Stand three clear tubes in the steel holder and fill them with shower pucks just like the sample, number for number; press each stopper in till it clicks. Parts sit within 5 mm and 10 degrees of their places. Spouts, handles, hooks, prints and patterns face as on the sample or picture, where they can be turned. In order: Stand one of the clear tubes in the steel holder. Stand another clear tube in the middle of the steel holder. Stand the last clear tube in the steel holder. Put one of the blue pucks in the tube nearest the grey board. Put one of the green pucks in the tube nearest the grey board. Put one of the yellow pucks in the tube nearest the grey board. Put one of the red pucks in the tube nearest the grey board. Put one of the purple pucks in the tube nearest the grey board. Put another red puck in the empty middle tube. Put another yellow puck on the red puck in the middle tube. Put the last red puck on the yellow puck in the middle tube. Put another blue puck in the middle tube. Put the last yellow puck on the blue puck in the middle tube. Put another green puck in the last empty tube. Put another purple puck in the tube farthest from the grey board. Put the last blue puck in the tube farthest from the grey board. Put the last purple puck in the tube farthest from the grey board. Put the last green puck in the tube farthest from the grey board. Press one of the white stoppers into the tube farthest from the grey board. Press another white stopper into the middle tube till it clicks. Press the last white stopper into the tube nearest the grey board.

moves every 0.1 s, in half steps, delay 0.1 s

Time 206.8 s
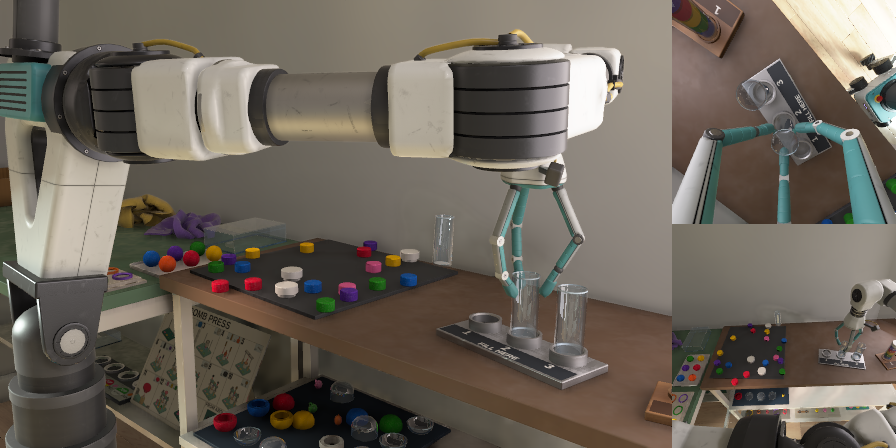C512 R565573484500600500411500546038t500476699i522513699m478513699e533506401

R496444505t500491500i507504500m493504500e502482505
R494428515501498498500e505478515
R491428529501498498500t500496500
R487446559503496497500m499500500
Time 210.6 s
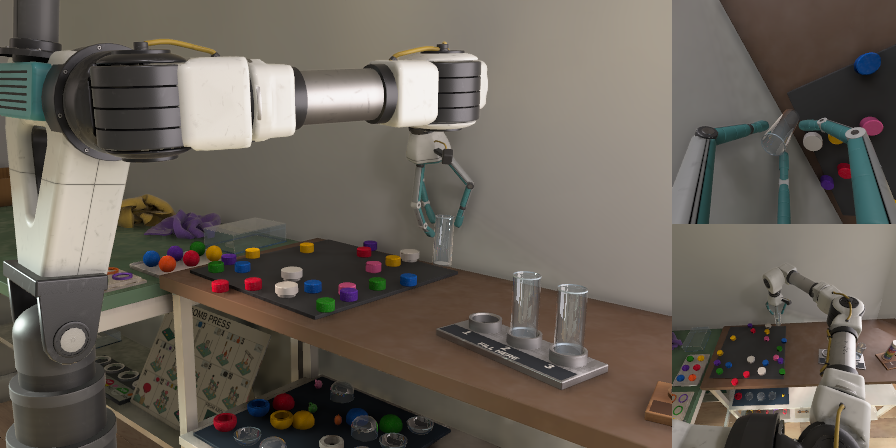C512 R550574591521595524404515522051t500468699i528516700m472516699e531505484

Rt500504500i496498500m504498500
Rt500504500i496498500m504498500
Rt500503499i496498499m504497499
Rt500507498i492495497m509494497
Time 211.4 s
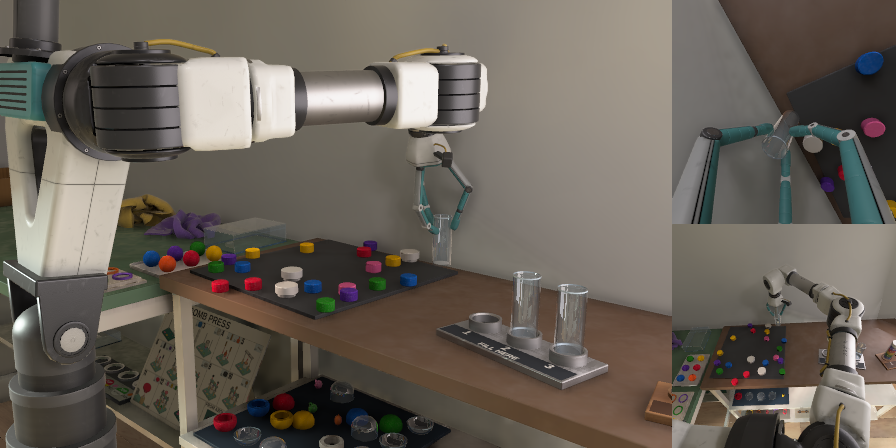C512 R550575590521595524404515522031t500475698i513508696m479516698e531506484

R496462457m510487497
R498460419m509487497
R500466386503500499500t500508498i498500499m507488497e541480387
R501476358t500506499i500501500m506489498
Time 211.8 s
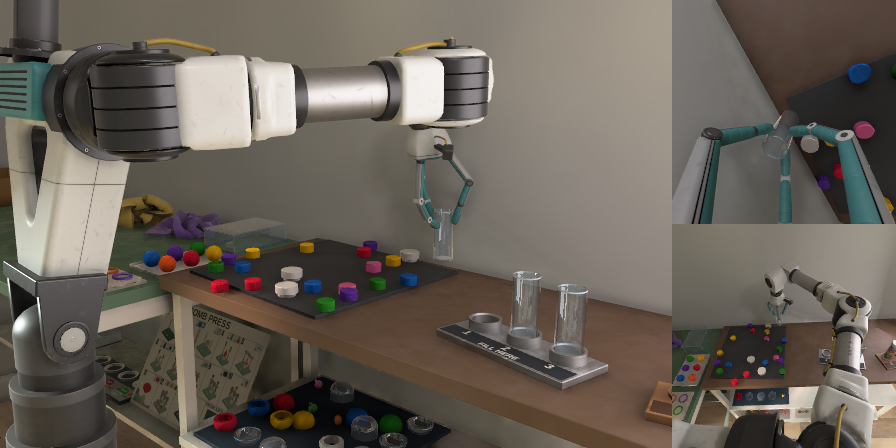C512 R549571585521595524404516522031t500475699i513507697m479515699e534503478

R500484343t500505499i502502500m505490498
R500486338500500500500
R500488338501500498500i501500501m506492498
R500488338t500508498i498498500m508490497
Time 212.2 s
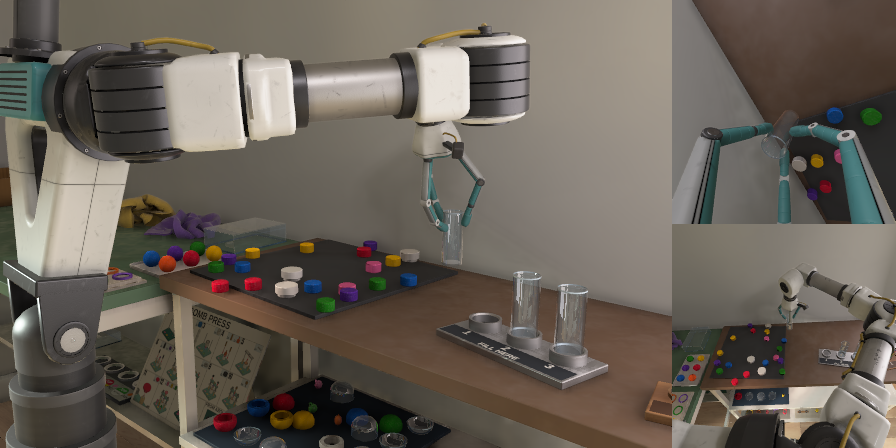C512 R550567558522594525404516522034t500474699i514509697m477514699e541501447

R500486338t500509498i496497499m510489496
R500486338500500500500
R500488338t500507499i500500499m508490497
R499488340501500498500t500506499i502501501m506491498
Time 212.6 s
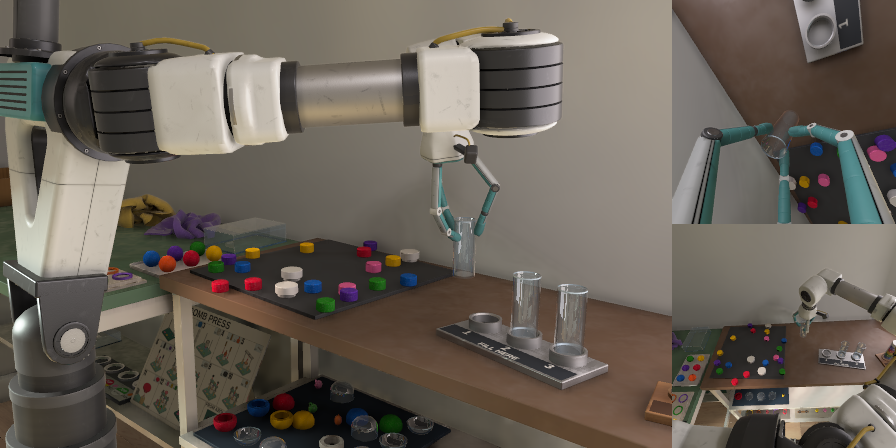C512 R551566535523594526404517522031t500474699i513507697m477514699e540502427

R500490343i503502501
R501494358t500506499i502501501m505492498
R501500380t500505499m505493498
R499510416i501501500
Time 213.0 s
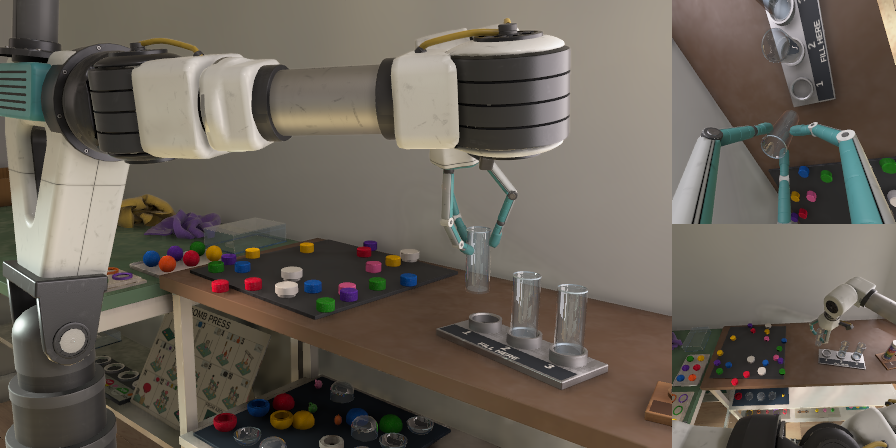C512 R552564506524593527404518523034t500474699i515509698m477514699e530505396

R497518449
R497516475
Rt500507499i499499500m506492498
Rt500508498i497498499m507491497
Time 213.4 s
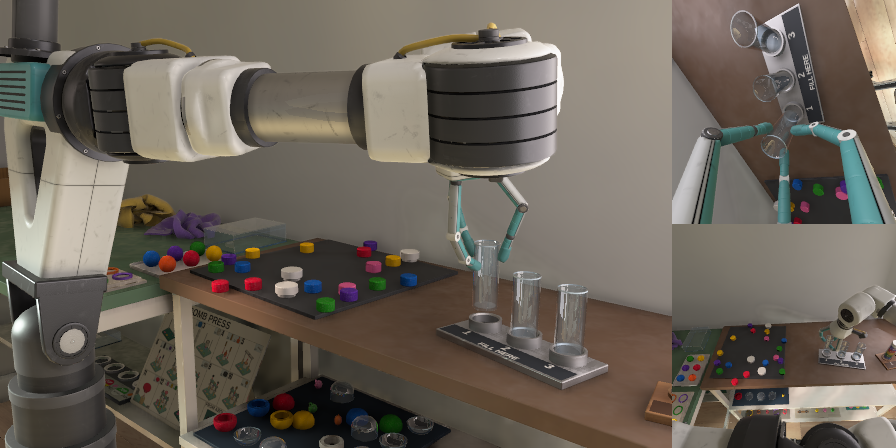C512 R552567497523593527404518522035t500474699i516509698m477514699e527506390

hold
Rt500506499i499500500m506491498
Rt500505499i502501501m505492498
R497502501m505493498
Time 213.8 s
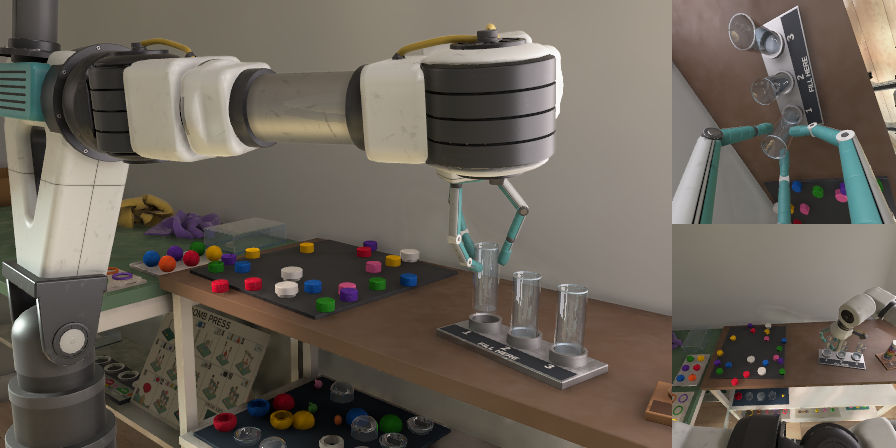C512 R552567497523593527404518522032t500474699i513508697m477514699e527506390

R499508502498500499500t500504499i503502501m504494499
R501516503497500501500
R501522503i502501500m503495499
R499524502t500505499i500500499m505494498
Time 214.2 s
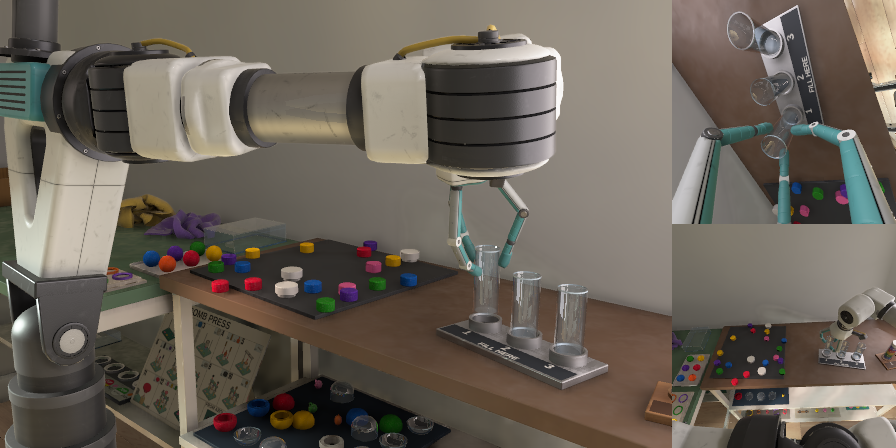C512 R552569497523594526404518522035t500474699i516510698m477514700e527506390

R497524501i499499500m506493498
R497518501t500507498i496498499m508491497
Rt500508498i495497499m510490497
Ri497498499m509491497
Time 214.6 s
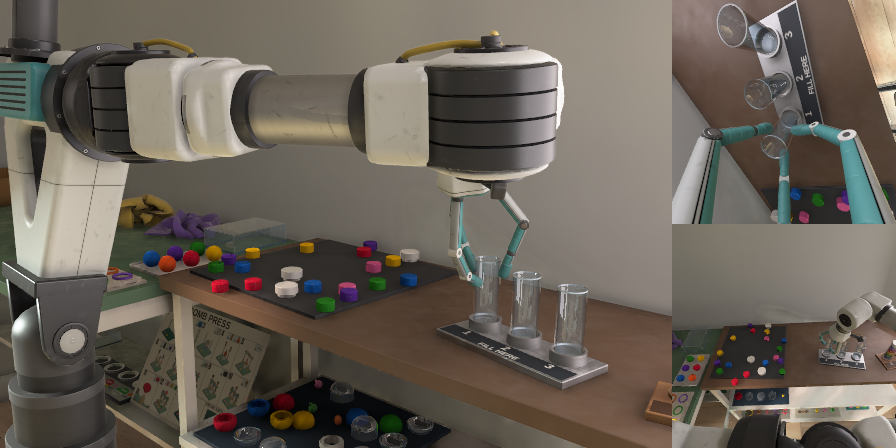C512 R552573497523594526404517522034t500474699i515509698m477514699e527507390

Rt500506499i500499500m507491498
Rt500505499i502502501m505492498
Rt500504499i504503501m504493498
Rt500503500i503502501m502496499
R496498499t500501500i500499500m501499500
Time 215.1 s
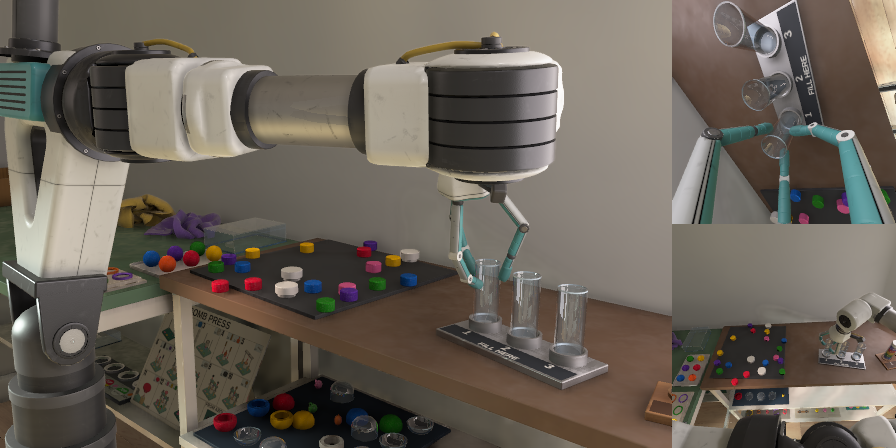C512 R552574497523594526404517522034t500474699i515509698m477514699e527507390

R496500499t500499500i498498499m500501500
Ri499499499m499500500
R497500501t500498500m498500500
Rt500498500i502501500m498501500
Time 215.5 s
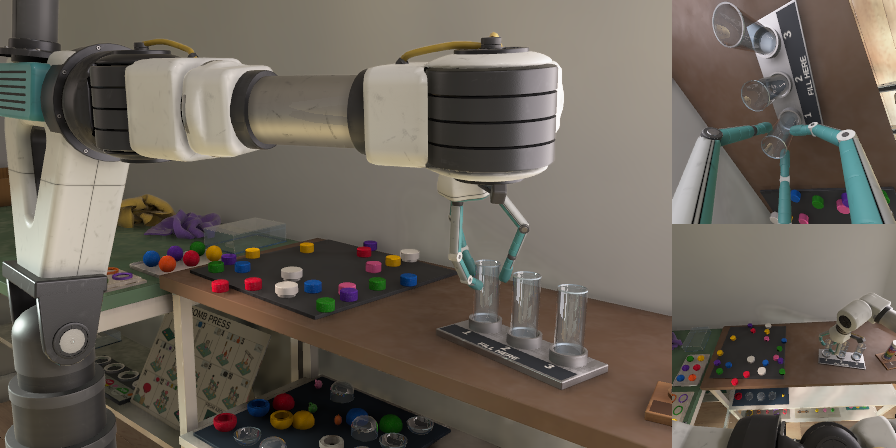C512 R552574497523594526404517522036t500473700i515508697m476515700e527507390

R497496501t500495500i507504501m496502500
R497492501t500495500i512507502m495502500e498492495
R496484500t500496500i511507502m497501500
R494462500i507504501
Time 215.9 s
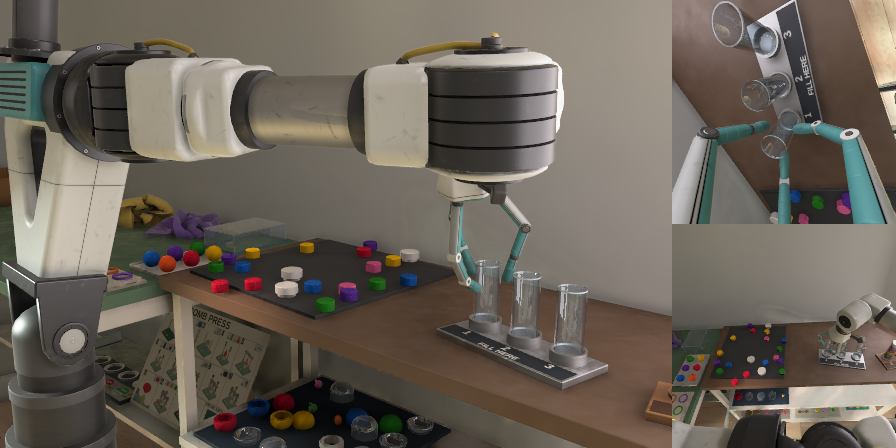C512 R552574497523594526404517522050t500467700i524514699m471517700e527506390

R490438503498500499500
R486412520497500503500i502501500
R477396542493500506500t500503500i498499501m503498500
R467406582490500509500t500505500i496498501m504497500
